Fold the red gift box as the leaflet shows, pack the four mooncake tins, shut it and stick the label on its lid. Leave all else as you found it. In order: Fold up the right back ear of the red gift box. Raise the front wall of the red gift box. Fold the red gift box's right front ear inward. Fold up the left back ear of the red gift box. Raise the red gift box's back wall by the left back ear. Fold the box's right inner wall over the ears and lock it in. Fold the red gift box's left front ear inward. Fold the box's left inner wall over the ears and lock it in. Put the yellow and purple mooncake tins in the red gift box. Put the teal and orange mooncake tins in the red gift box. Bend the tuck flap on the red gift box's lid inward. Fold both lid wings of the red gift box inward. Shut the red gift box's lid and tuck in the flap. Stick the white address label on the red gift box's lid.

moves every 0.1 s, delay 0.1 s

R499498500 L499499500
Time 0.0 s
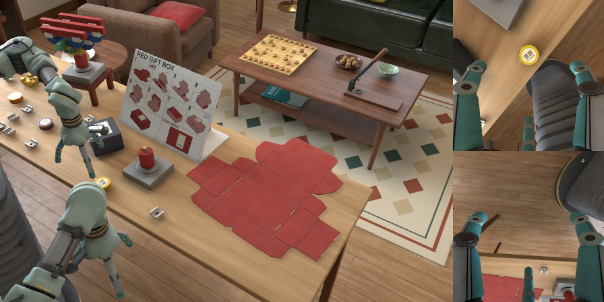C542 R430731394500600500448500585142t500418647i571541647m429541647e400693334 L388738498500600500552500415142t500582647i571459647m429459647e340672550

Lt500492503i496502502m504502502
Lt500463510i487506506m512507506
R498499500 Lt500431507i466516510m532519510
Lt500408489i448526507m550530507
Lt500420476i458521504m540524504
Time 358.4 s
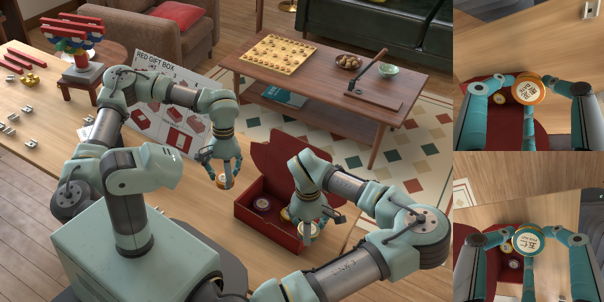C542 R557730422515599504404516477052t500467646i529517646m470518646e588659365 L502728467502599485405507530052t500534646i530483646m470483646e432663489

R496504512500524500500
R496504512500524499500
R496504512501523499500
R496503512501523499500
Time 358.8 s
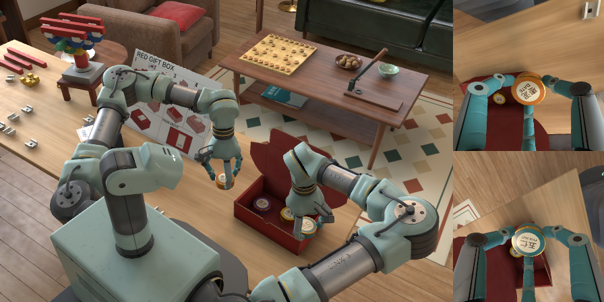C542 R556732427516599499401516505052t500467646i529517646m470518646e585661371 L502728467502599485405507530052t500534646i530483646m470483646e432663489

R496503512501523500500
R496504512500524500500
R496504512500523500500t499512496m518490493
R497504512500523500500
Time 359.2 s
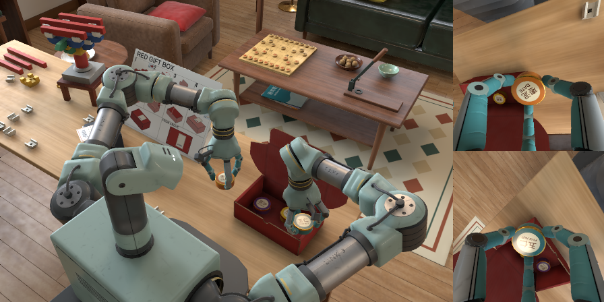C542 R555733431516599495407516532052t500467646i529517646m470518646e583664377 L502728467502599485405507530052t500534646i530483646m470483646e431663489

R497503512500523500500
R497503512500524500500
R496504512500523500500
R496504512501523500500
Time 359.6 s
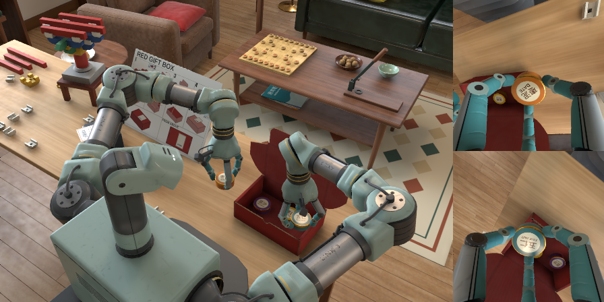C542 R554735436513599491419516557052t500467646i529517646m470518646e581667382 L502728467502599485405507530052t500534646i530483646m470483646e431663489

R497504512501523500500
R497504512501524500500
R497504512500524500500
R496503512500523500500
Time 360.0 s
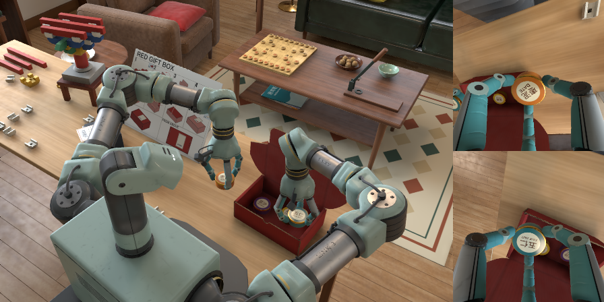C542 R553737440510599488438516577052t500467646i529517646m470518646e579670386 L502728467502599485405507530052t500534646i530483646m470483646e431663489

R496503512500523500500
R497504512500523500500
R497504512500523500500
R497504511501523500500
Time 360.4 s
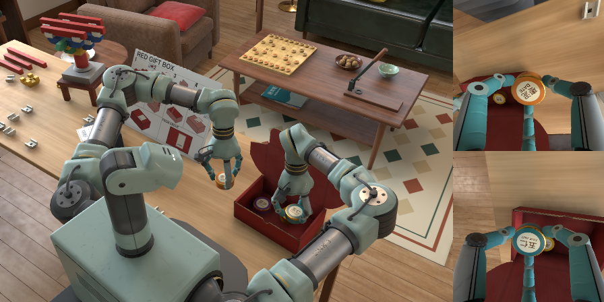C542 R552739445507599485462517591052t500467646i529517646m470518646e576674390 L502728467502599485405507530052t500534646i530483646m470483646e431663489

R497503511501522500500t499512496m517488493
R498501507501516500500
R499500503
hold
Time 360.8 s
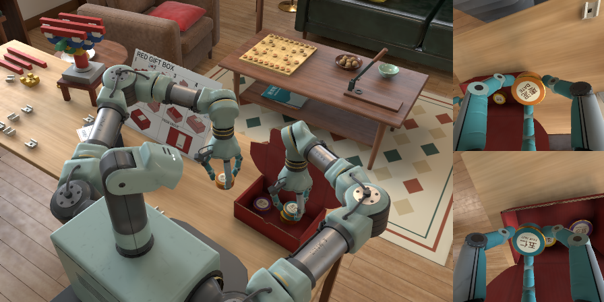C542 R551740448503599484484516597052t500466646i529517646m470518646e575676392 L502728467502599485405507530052t500534646i530483646m470483646e431663489

R500499499500500500500
hold
hold
R499509497
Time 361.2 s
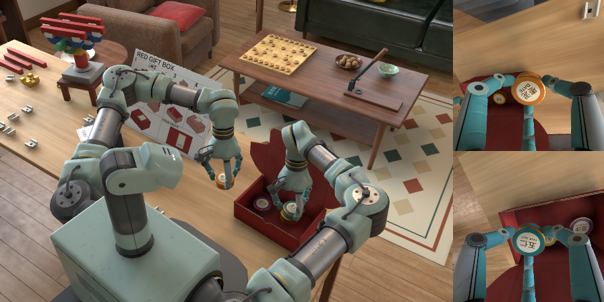C542 R551740449503599484485516597052t500466646i529517646m470518646e574676392 L502728467502599485405507530052t500534646i530483646m470483646e431663489

R498520496
R499531495
R499536497
R500538498
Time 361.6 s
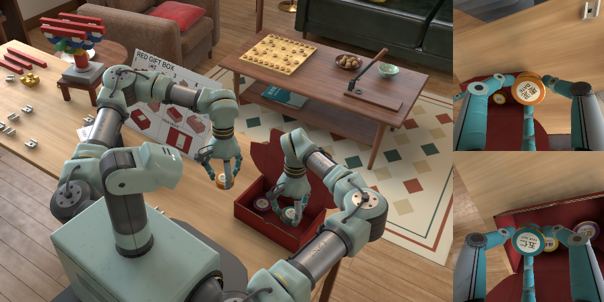C542 R551749448503599484484516597052t500466646i529517646m470518646e575682392 L502728467502599485405507530052t500534646i530483646m470483646e431663489

R500538499
R500530498
R499522499
R499515499
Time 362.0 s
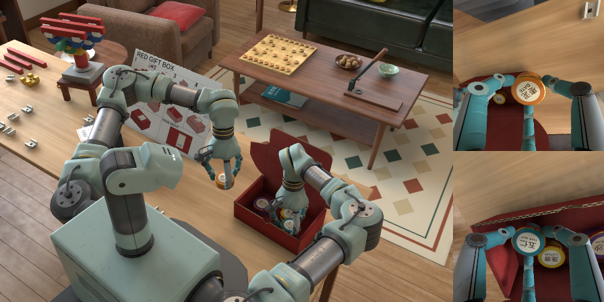C542 R551761448503599484485516597052t500466646i529517646m470518646e574690392 L502728467502599485405507530052t500534646i530483646m470483646e431663489

R499513499t499510497i489494496m513492495
R500509498t500503499i496498499m505497499
Rt500499500i501500500m499500500
Rt500498500i502501500m498501500 Li485508495
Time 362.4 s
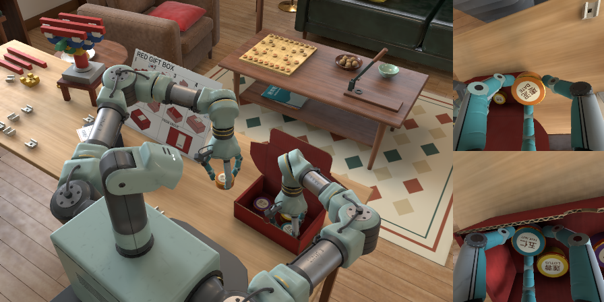C542 R551765448503599484484516597054t500465646i530517646m469518646e574693392 L502728467502599485405507530052t500534646i530483646m470483646e431663489

Rt500497500i503502500m497501500
Rt500496500i503502500m497502500
Rt500493500i506504500m494503500
Ri505503500m496502500
Rm497502500
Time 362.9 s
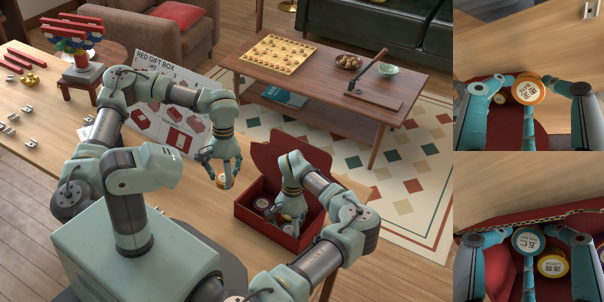C542 R551765448503599484484516597065t500459646i535520646m464521646e574693392 L502728467502599485405507530052t500534646i530483646m470483646e431663489

hold
R500495499
R500475499
R500453499
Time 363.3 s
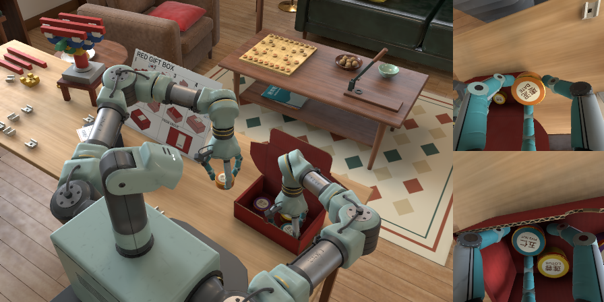C542 R551763448503599484484516597070t500457646i537522646m463522646e574692392 L502728467502599485405507530052t500534646i530483646m470483646e431663489

R499436499
R501434496
R513450484
R528470470 L502499498
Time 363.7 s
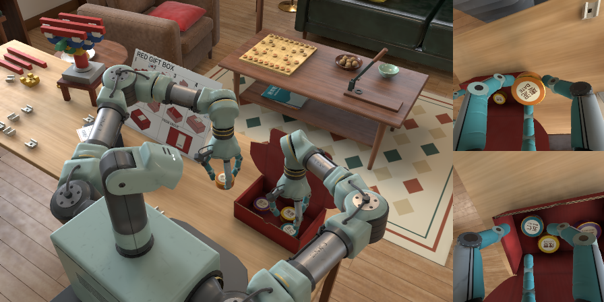C542 R551742447503599485484516598070t500457646i537522646m463522646e576678390 L501728467502599485405507530052t500534646i530483646m470483646e431663489

R539485459 L517504495500498500500
R543490455 L534510491500496500500
R543491454 L546515488500494500500
R542492454 L550517488501494500500
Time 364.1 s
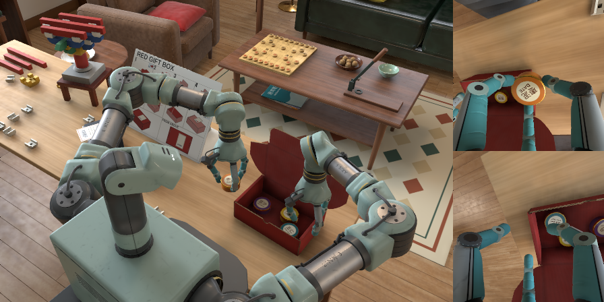C542 R565738432503599485484516598070t500457646i537522646m463522646e586674375 L510731465502599485404507527052t500534646i530483646m470483646e440665488

R541491454 L549517488501494500500
R538491457 L549516488501494500500
R527493470 L549516488500494500500
R513496484 L546515489500494499500
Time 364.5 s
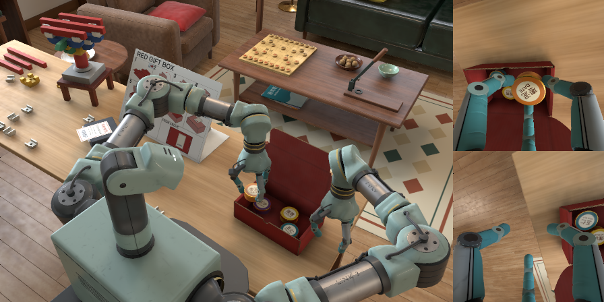C542 R578736418502599485484515598070t500457646i537522646m463522646e593672358 L528737461503599486402506520052t500534646i530483646m470483646e457669483

L532511493
L515505497
hold
R498498500
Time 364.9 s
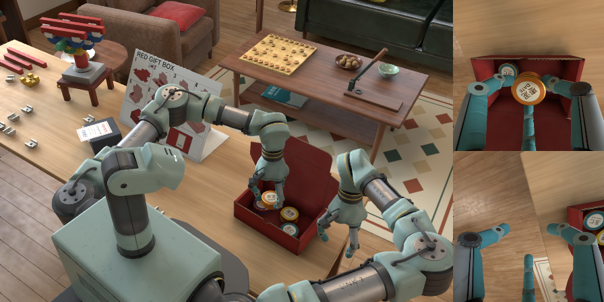C542 R579736417502599484484516597070t500457646i537522646m463522646e593672357 L536740459504599486402506516052t500534646i530483646m470483646e465672480

L498498499
hold
hold
L496509499
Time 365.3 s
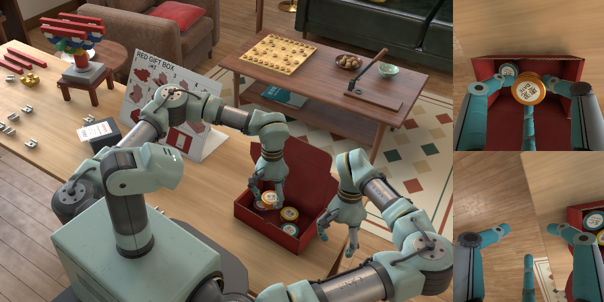C542 R579736417503599484484516597070t500457646i537522646m463522646e593672357 L536740459504599486402506517052t500534646i530483646m470483646e465672480

L494520499
L494532499
L496536499
L498538499
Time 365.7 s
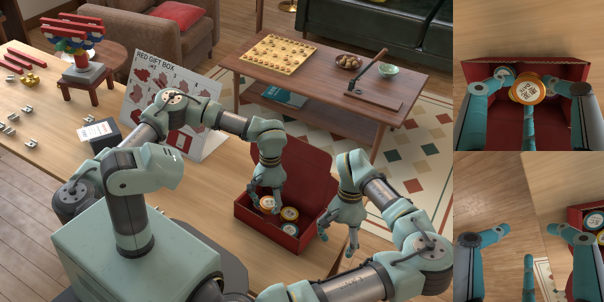C542 R579736417503599484484516597070t500457646i537522646m463522646e593672357 L535749458504599486402506516052t500534646i530483646m470483646e464678481

L499537499
L499531499
L498522500t499486495i486508496
L499516500
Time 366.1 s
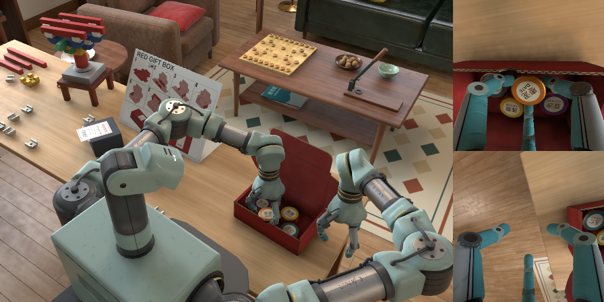C542 R579736417503599484484516597070t500457646i537522646m463522646e593672357 L535761458504599486402506516052t500534646i530483646m470483646e465685481

L498513499t500490497i489506497m512507496
L499509499t500497499i496502499m504503499
Lt500501500i500500499m499500500
L499500500t500503500i502499500m498499500
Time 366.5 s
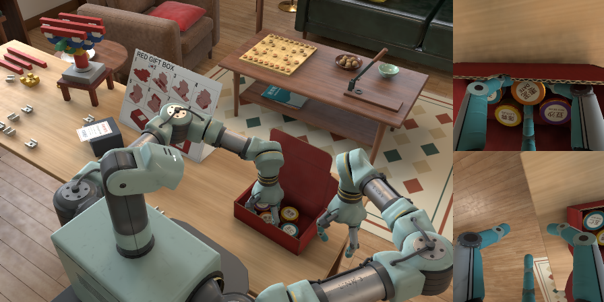C542 R579736417503599484484516597070t500457646i537522646m463522646e593672357 L535765458504599486402506516054t500534646i531482646m469482646e465688480

Lt500503500i503499500m497499500
Lt500504500i503498500m497498500
Lt500507500i506497500m495497500
Li505498500
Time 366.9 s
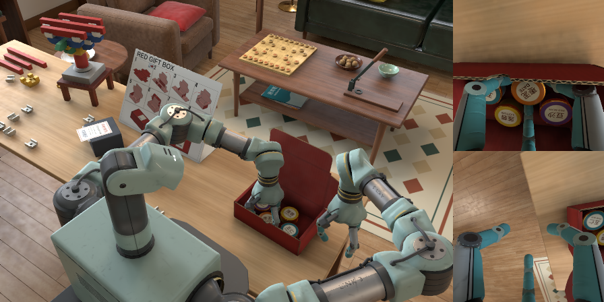C542 R579736417503599484484516597070t500457646i537522646m463522646e593672357 L535765458504599486402506517063t500539646i534480646m466480646e465688480

hold
hold
L499495500
L499476500
L499453499
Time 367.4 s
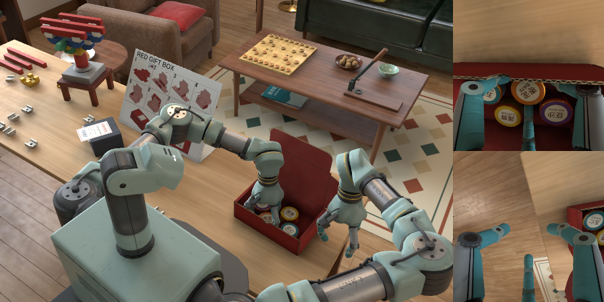C542 R579736417503599484484516597070t500457646i537522646m463522646e593672357 L535764458504599486402506516069t500543646i537479646m463479646e465687481

L499436499
L496434500
L482451510
L467471520
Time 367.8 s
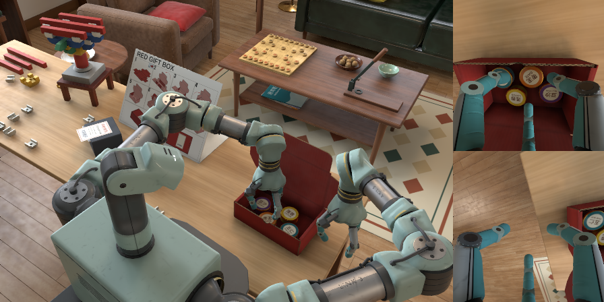C542 R579736417503599484484516597070t500457646i537522646m463522646e593672357 L534745459504599486402507516070t500543646i537479646m463479646e462674482

L454486529
L450492531
L449492531
L450493530
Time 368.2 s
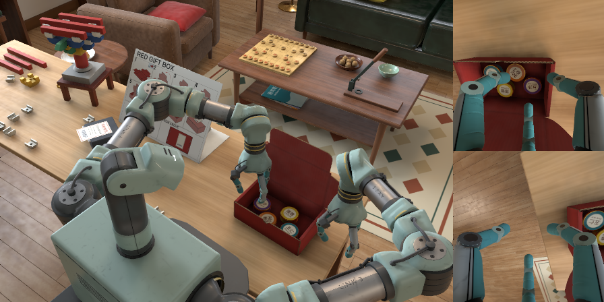C542 R579736417503599484484516597070t500457646i537522646m463522646e593672357 L520739468505599486402507516070t500543646i537479646m463479646e446671488

L450493530e452493508
L451493531
L451492531
L453493529
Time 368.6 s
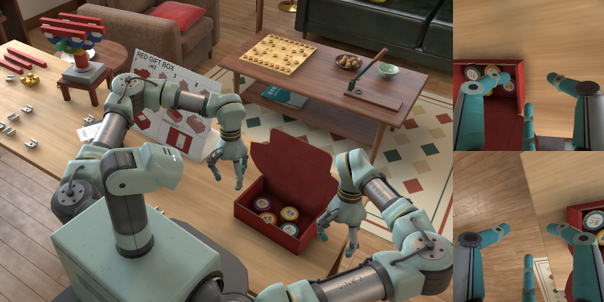C542 R579736417503599484484516597070t500457646i537522646m463522646e593672357 L504737479505599486402507516070t500543646i537479646m463479646e429669490

L466494520
hold
hold
hold
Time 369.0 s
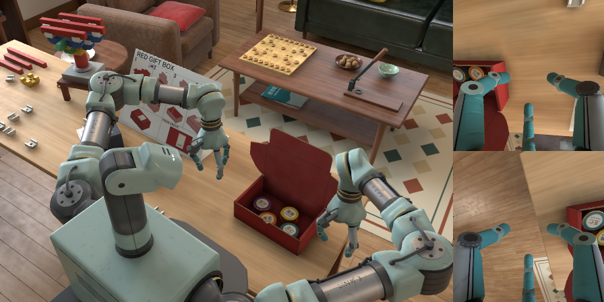C542 R579736417503599484484516597070t500457646i537522646m463522646e593672357 L493736486505599485402507517070t500543646i537479646m463479646e421668490

hold
hold
Rt500494502i505503502m495503502 L499499499
Rt500485503i516509503m484509503
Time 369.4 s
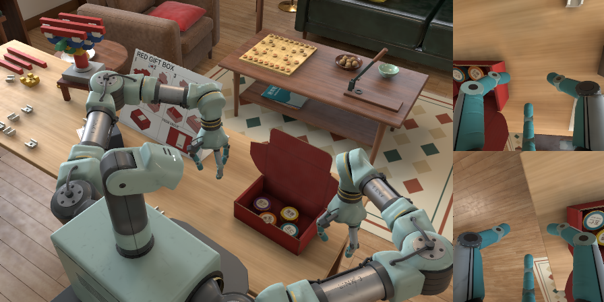C542 R579736417503599484484516597070t500457646i537522646m463522646e593672357 L493736486504599486402507516070t500543646i537479646m463479646e421668490

Rt500469502i527515502m473515502
Rt500470499i528516498m472516498
Rm480511497
Rt500487497i510506497
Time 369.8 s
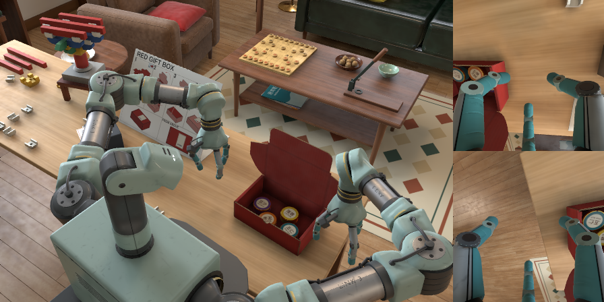C542 R579736417503599484484516597133t500426649i565537648m435537648e593672357 L493736486504599486402507517070t500543646i537479646m463479646e421668490

hold
hold
Rt500500499
Rt500502500 Lt500501501i500499501m499499501
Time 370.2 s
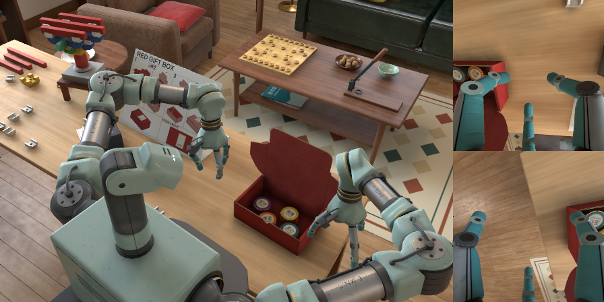C542 R579736417503599484484516597142t500417646i571541646m429541647e593672357 L493736486504599486402507516070t500543646i537479646m463479646e421668490

Lt500506502i505497502m494497502
Lt500515503i516491503m484491503
Lt500531501i526485501m474485501
Lt500530499i528484498m473484498
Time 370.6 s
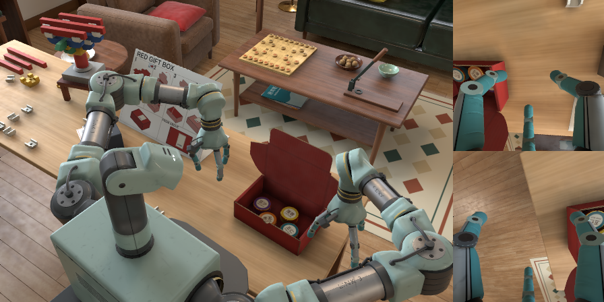C542 R579736417503599484484516597142t500418646i571541646m429541647e593672357 L493736486504599486402507516102t500559649i551471649m449471650e421668490

Lt500520498i520488497m480488497
Lt500511498
Lt500507498
hold
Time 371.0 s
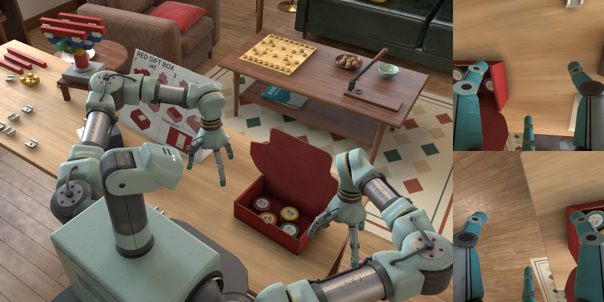C542 R579736417503599484484516597142t500418646i571541646m429541647e593672357 L493736486504599486402507516142t500582647i571459647m429459647e421668490

Lt500501500
R499499500500499500500t500505500i496498500m503498500 L500498500t500493500i496502500m504502500
R495499502501496499500t500513500i489494500m510494500 L503495501501504497500t500486500i489506500m511506500
R492499505502493498500m510494500 L507492503502508493500t500488500m510506500
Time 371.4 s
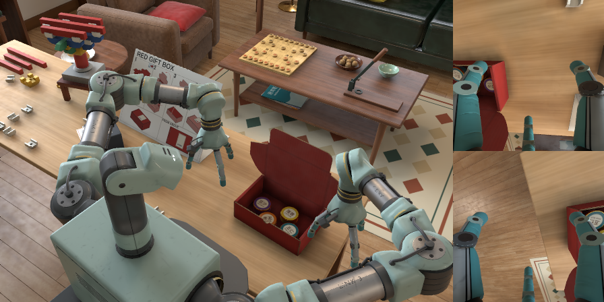C542 R579736417503599484483516597137t500424647i566538647m433538647e593672358 L494735486505599486402507517137t500576647i567461647m433461647e421668490

R489498508504490498500t500510500i490494500m509495500 L509489504503512490500t500490500i491506500m509506500
R488498509504489498500t500506500i490494500m509495500 L509488504504513489500t500494500i491506500m509506500
R487498509504489498500t500505500i490494500m509495500 L509488504504513489500t500495500i490506500m510506500
R487499509504489497500t500505500i490494500m509495500 L510488504503513489500t500495500i490505500m510505500
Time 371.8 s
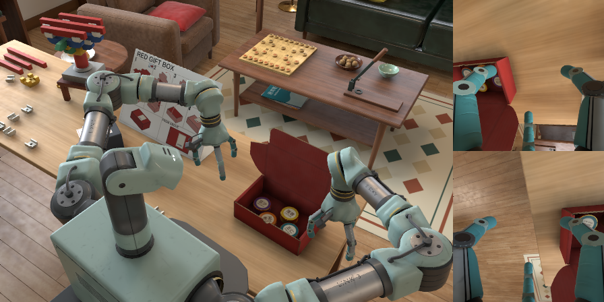C542 R575736420507599489472512595111t500435647i553531647m445531647e592671359 L497732488515598488407518532111t500566647i554469647m446469647e418668490

R488499508504489497500t500506500i490494500m509495500 L511489504503513489500t500494500i490505500m510505500
R488499508504489497500t500507500i490494500m509495500 L511489505503513489500t500493500i490506500m510506500
R488499508504489498500t500508500i490494500m509495500 L510489505503512489500t500492500i490506500m510506500
R488499509504489498500t500508500i490494495m510495499 L510488505503512489500t500491500i490506497m510506497
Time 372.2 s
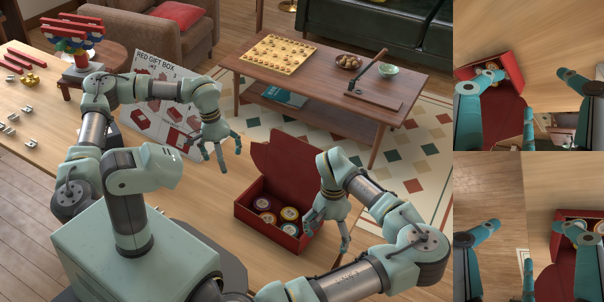C542 R571736424512599495460510591089t500443647i542524647m455526647e591671362 L501728490525596488416528546088t500558647i543475647m457475647e416669490

R488499509504489498500t500508500i490494491m510494495 L509488504504512489500t500491500i490506492m510506492
R488499509504489498500t500508500i489494487m510494491 L510488504504513489500t500492500i496502497m504503497
R488499508504490497500t500509499i496498494m511493487 L510489504504513489500t500491499i496502494m504502494
R489499508504490497500t500512493i496498494m504498494 L510489505503513489500t500488493i498501497m502501497
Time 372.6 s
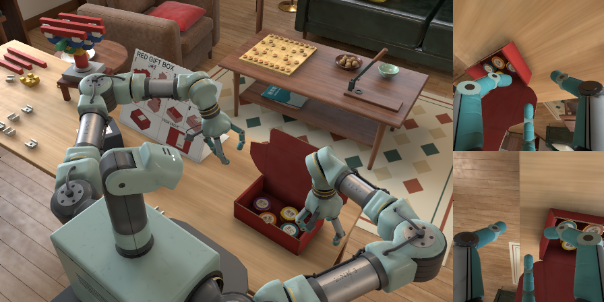C542 R568736427515599501449507586062t500453647i529517635m468518639e591671364 L505725492536593487428536559068t500547647i534480642m466480642e414670490

R489499508504489497500t500512490i497499497m504498494 L510489505503513489500t500493497i496502498m504502498
R488499508503489498500t500512487m502499497e496496508 L510489505503513489500t500489499i487508494m513508494
R488499509504489498500t500511495i494496497m507496495e496497508 L511488504503513489500t500498497i500500499m500500499
R488499509504489498500t500498501i500499500m501499499e496498508 L511488504503513489500t500494496i496503498m504503498
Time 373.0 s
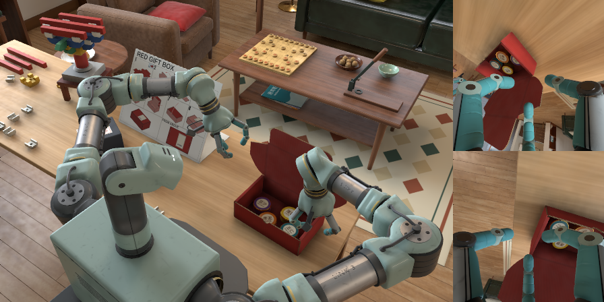C542 R564736431517598507438505579046t500468634i526516632m473515632e589670366 L509721494545588484443542571046t500535643i525485636m474485636e413673491

R489499508504489498500t500499500e497502507 L511488505503512489500t500489494i491505497m509505497
R489499508504489498500t500500497i501501501m499501501 L510489505504512489500t500502498i504497502m496497502
R489499508504489498500t500507497i492496496m508495496 L510489505504512489500
R489499508504489497500t500499500i501501500m499501500 L510489504504513489500
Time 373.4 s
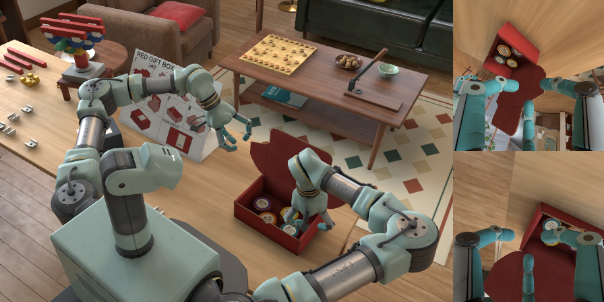C542 R560736434518597514429503570043t500469634i525514632m475514632e589670368 L513718495554582480460546580049t500534638i527484638m473484638e413675491

R489499508504490497500t500500499 L511489504503513489500t500503500
R488499508504490497500 L511489504503513489500i502499500m498499500
R488499508504489498500i502501501m498501501 L511488505503513489500
R489499509504489498500 L511489505503513489500
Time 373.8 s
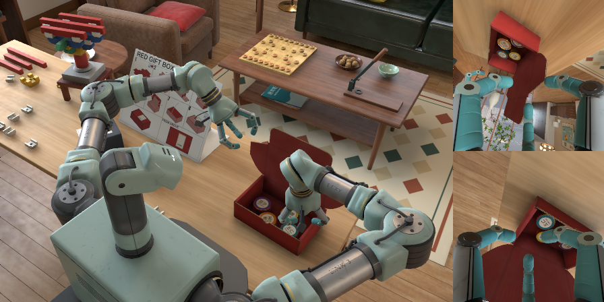C542 R556736438520596521421503561046t500469633i527515632m473515632e588671371 L517714497560575473479547586057t500537639i532481639m468481639e415677491

R489499508504489498500 L511489505503513489500
R489499508504489498500 L511489504503512489500
R489499508504489498500 L511489504504512489500
R489499508503489498500 L511488504504513489500
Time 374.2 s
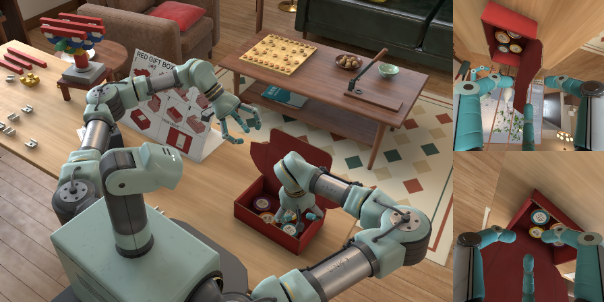C542 R553736441519594527413503550046t500469633i527515633m473515632e587671372 L521711499565568466499545589058t500537638i532481639m468481639e418680492

R489499508504489497500 L511488505504513489500
R489499508504489497500 L511489504503513489500
R489500508504490497500 L511489505503512489500
R489500508504490498500 L511489504503512489500
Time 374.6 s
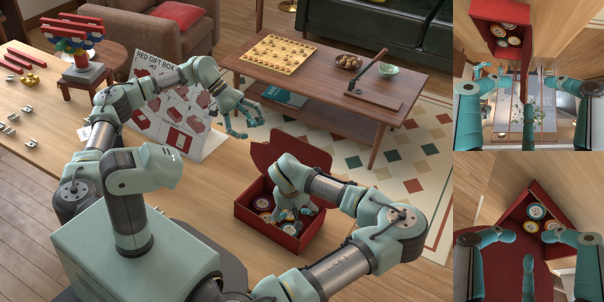C542 R549736445518592534408504538045t500469633i527515633m473515632e586672374 L525707501568561458518541589058t500537638i532481639m468481639e424681492

R489499508504489498500
R489499508504489498500 L504495500501505496500
R489499509504489498500
R489499508504490498500
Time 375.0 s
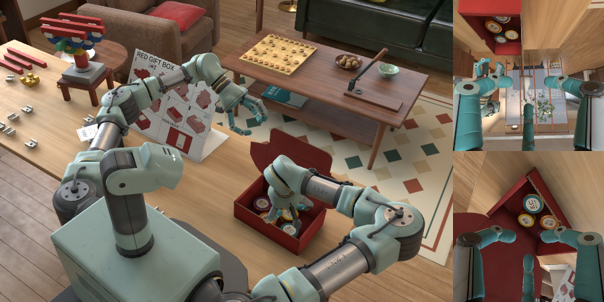C542 R545736448516590540404505527045t500469633i527515633m473515632e585673376 L527705502568557454528538588058t500537638i532481639m468481639e428682492

R492499505503493498500
R496498502501496499500
hold
hold
